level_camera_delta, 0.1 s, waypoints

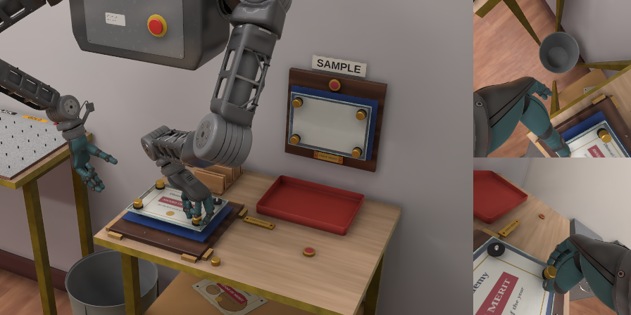R -92 950 1434, 0 100 -1, 84 0 -54, 30, tips 15 24 125, 24 69 125, 7 69 125, -10 40 66. L -361 931 1619, 78 50 -37, 45 -87 -21, 96, tips 15 12 123, 24 -106 124, 6 -106 125, -10 -41 66. Base. Camera 1025, 1 47 88, 100 -1 0

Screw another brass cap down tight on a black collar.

R500499500500449500499t500499499i500500500m500500500r500500500 L500500499t500500500i500500501m500500500r500500500 B500500501
